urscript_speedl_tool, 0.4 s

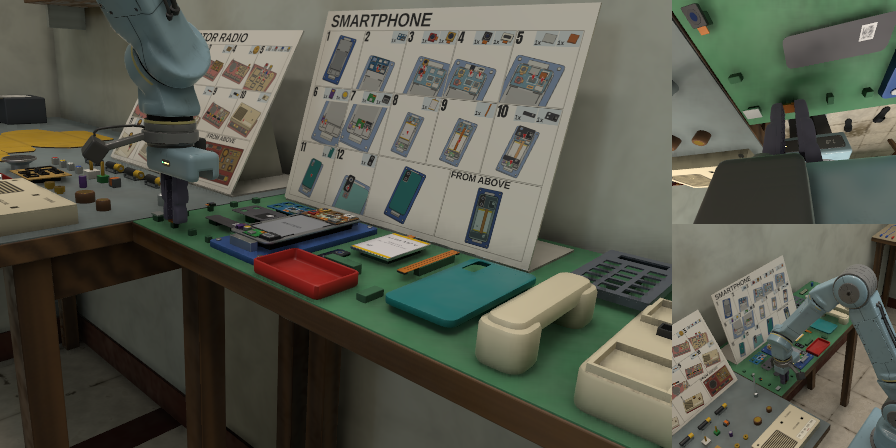R -205 201 723, 0 100 0, 72 0 -69, 11. Camera 222, 1 28 96, 100 -4 0

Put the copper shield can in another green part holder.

speedl(in_tool([0.000, 0.000, -0.001, 0.00, 0.00, 0.00]), a=5)
rq_move(162)
